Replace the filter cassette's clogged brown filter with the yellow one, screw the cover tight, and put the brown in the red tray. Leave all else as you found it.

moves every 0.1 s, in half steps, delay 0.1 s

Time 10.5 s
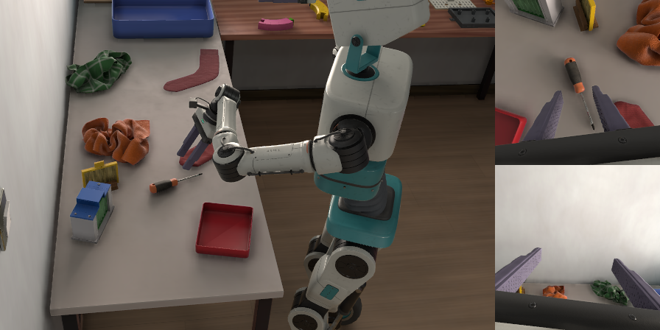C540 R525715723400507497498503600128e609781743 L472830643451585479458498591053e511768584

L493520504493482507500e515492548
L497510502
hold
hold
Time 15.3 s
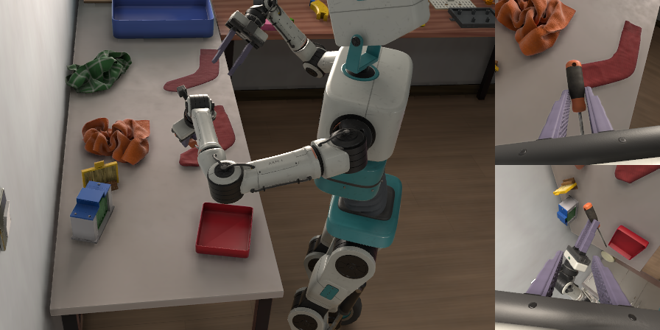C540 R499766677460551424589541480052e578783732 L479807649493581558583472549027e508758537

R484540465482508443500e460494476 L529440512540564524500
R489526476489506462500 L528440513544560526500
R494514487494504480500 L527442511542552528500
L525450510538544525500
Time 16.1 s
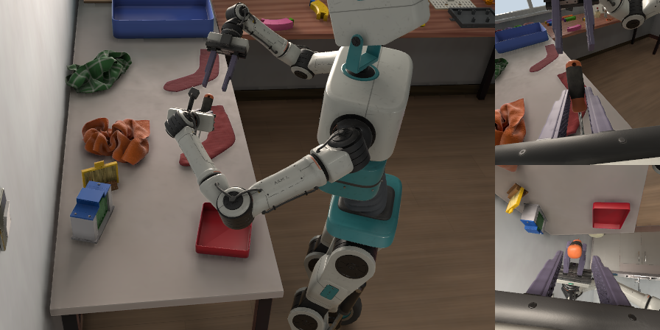C540 R495774670477553418596500472052e572782727 L489786652524544587597499474027e513770532

hold
L500500500
hold
B501500503
B504500513
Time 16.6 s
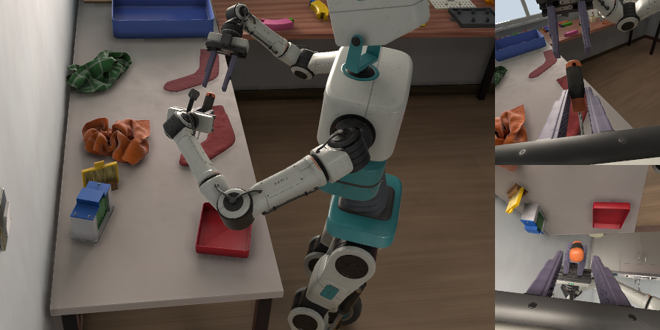C540 R495774670477553418596500472052e571782727 L490785652525543587596500472027e513770532

B509500527
R498500497 B515501540
L498500497 B519501551
B522501560
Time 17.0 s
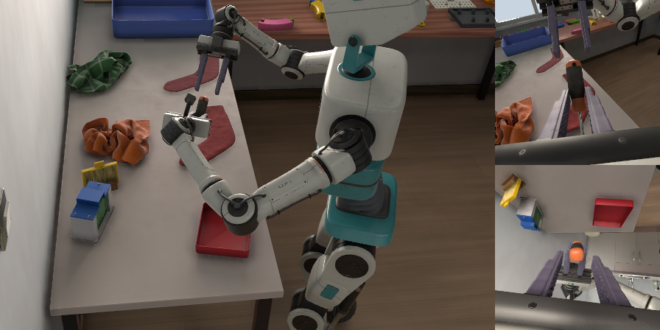C540 R485774660484553417598500482052e553782723 L482785642516543589598500482027e518770523

B524501567
R499500498 B526502571
L499500498 B527502573
B526502571
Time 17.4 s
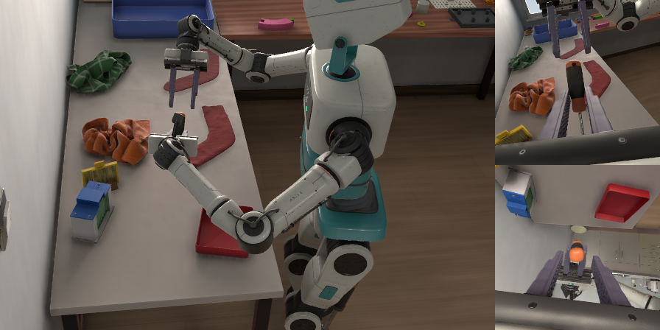C540 R467774634502553415600500503052e519782710 L468785617498543590600500503027e528770507

B524501567
B521501560
B518501551
B515501540
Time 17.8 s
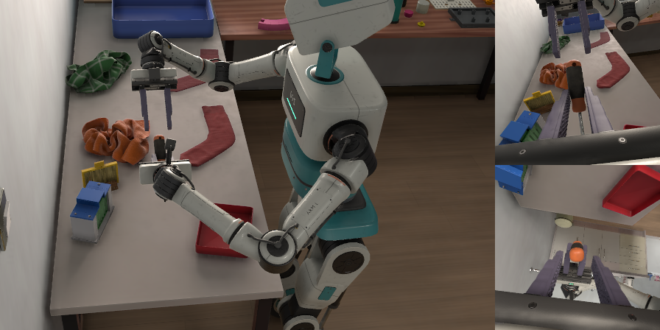C540 R456774608519553417597500523052e493782694 L460785590480543588597500522027e540770496

R502500503 L501498502 B510500528
L501498504 B505500514
R501498504
hold
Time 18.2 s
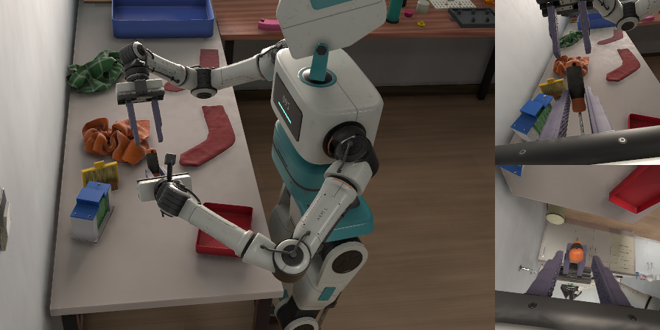C540 R453774598525553419596500530052e486782688 L458785581474543586596500529027e544770493

hold
L500500500
hold
hold
R503502493
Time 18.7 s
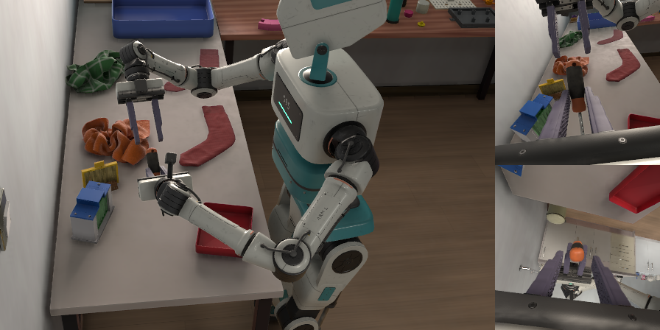C540 R453774598525553419596500529052e486782688 L459785581474543586596500529027e544770493

R505508485503498501500
R507514474
R510518467503498501500
R512522463
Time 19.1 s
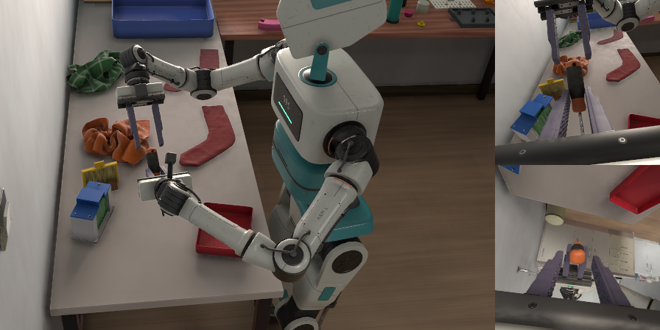C540 R455777593526554420595500531052e486783685 L459785581474543586596500529027e544770493

R514524462
R511524466
R509520470
R507514478
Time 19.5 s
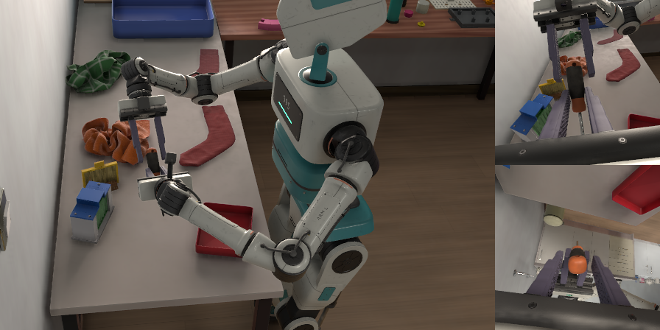C540 R457782585526555420595500531052e486785682 L459785581474543586596500529027e544770493

R505508490
R502504496
hold
hold
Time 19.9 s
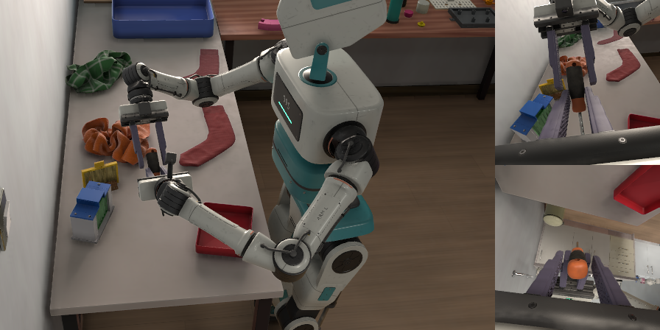C540 R458783584526555420595500531052e487786681 L459785581474543586596500529027e544770493

hold
R500500500500500500460
R500500500502500499460
R500500500500500500460
hold
R500498500500500500463
hold
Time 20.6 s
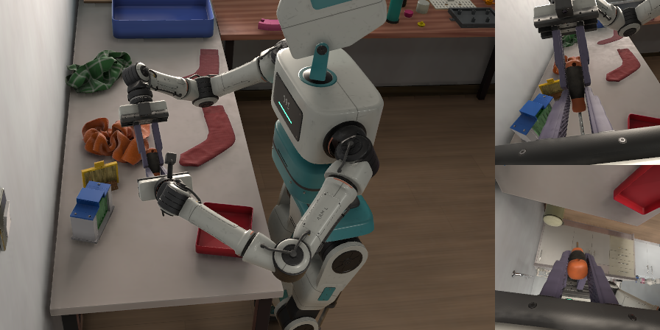C540 R458783584526555420595500531031e487786681 L459785581474543586596500529027e544770493

R500500500
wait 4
L500500500500500500540
L500500500500500500540
L500500500500500500540
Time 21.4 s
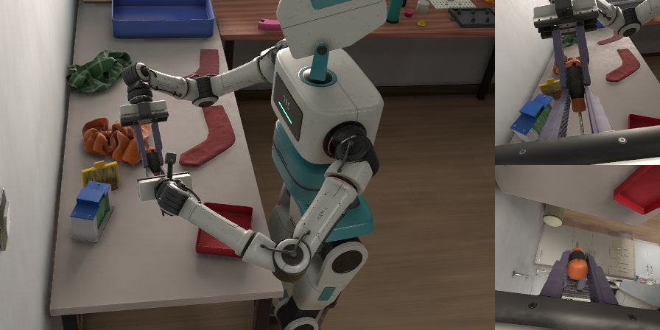C540 R458783584526555421595499531031e487786681 L459785581474543586596500529027e544770493

L500500500500500500540
L500500500500500500525
hold
hold
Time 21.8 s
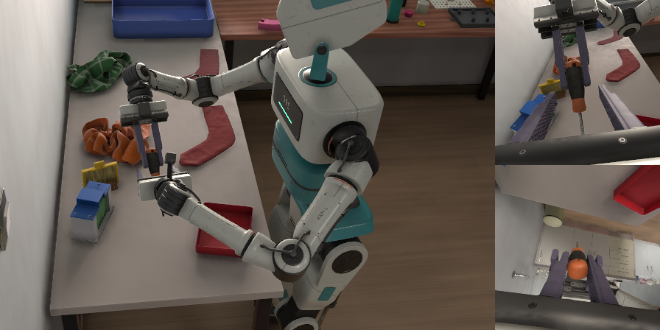C540 R458783584526555421595499531031e487786681 L458785581474543586596500529076e544770493

hold
L502498496
L504494488
R498498501 L508488476
R497498502499498503500 L514482462
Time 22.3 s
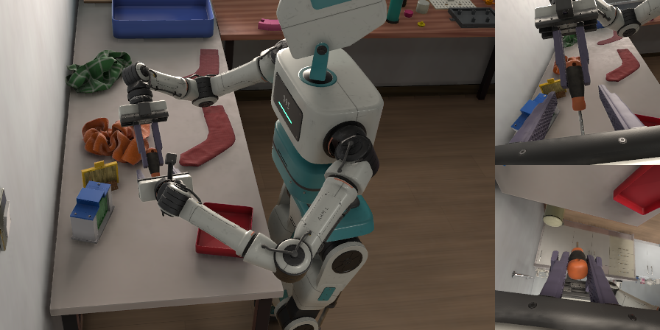C540 R457783584526555421595499531031e486786681 L459784578474543586596500529076e545770492

R492498510503492512500 L509482458496496498500
R484500520508486523500 L496490464494488494500
R471498533514474536500 L477508484491480489500
R459498546520462549500 L456530505487470484500
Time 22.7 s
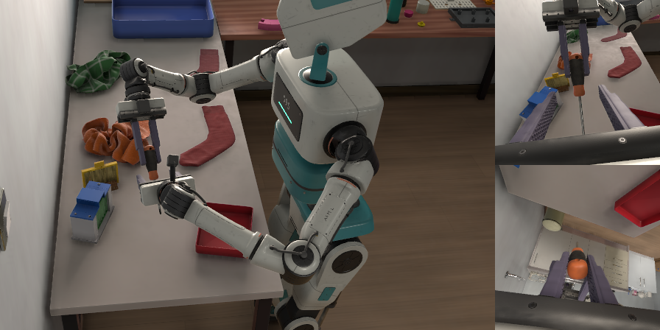C540 R454783588525565428590513543031e483780681 L458782571468548582593497538076e548766489

R450496554523452557500 L437546524484458482500
R446496559526444557500e467412505 L428554535481452482500
R445494562528440554500e469394515 L422558541482448483500
R443492563528436551500e477396508 L420560543485444484500
